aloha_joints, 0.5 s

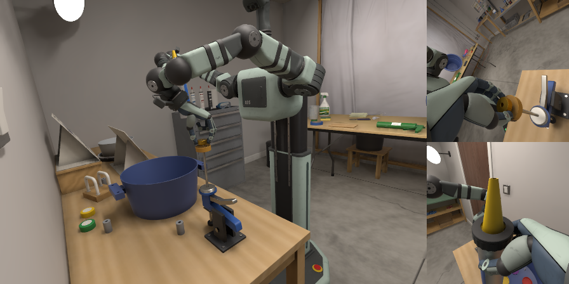R joints 165 62 34 114 17 -49 -13, 401 -151 483, -39 66 -64, 87 50 -1, 46, tips 13 9 104, 17 67 105, 3 68 105, -11 64 102. L joints 120 -5 4 56 -57 -107 -143, 502 154 293, -1 -1 -100, 87 -49 -1, 22, tips 13 -21 105, 20 -57 105, 5 -55 105, -8 -34 55. Torso joints 762. Base. Camera 808 672 433, -54 -81 -24, -82 57 -10
[2.095, -0.081, 0.074, 0.971, -0.992, -1.870, -2.491, 0.28, 0.013, -0.021, 0.105, 0.020, -0.057, 0.105, 0.005, -0.055, 0.105, -0.008, -0.034, 0.055, 2.886, 1.087, 0.586, 1.991, 0.293, -0.847, -0.222, 0.57, 0.013, 0.009, 0.104, 0.017, 0.067, 0.105, 0.003, 0.068, 0.105, -0.011, 0.064, 0.102, 0.762, 0.000, 0.000, 0.000]

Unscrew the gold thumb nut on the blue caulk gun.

[2.099, 0.058, 0.221, 1.013, -0.666, -1.803, -2.320, 0.06, 0.015, -0.044, 0.097, 0.019, -0.047, 0.102, 0.005, -0.045, 0.101, -0.008, -0.034, 0.050, 2.889, 1.087, 0.586, 1.992, 0.294, -0.847, -0.220, 0.39, 0.014, 0.032, 0.100, 0.017, 0.055, 0.103, 0.003, 0.060, 0.103, -0.011, 0.062, 0.101, 0.762, 0.000, 0.000, 0.000]
